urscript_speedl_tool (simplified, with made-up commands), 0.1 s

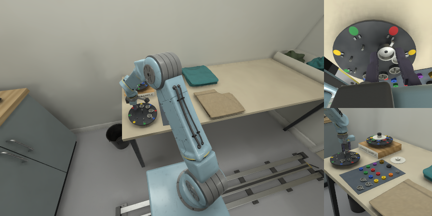R -181 569 515, 0 100 1, -6 -1 100, 30. Camera 639, 0 74 67, 100 0 0

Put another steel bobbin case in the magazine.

speedl(in_tool([-0.004, -0.001, 0.044, 0.00, 0.00, 0.00]), a=5)
rq_move(255)
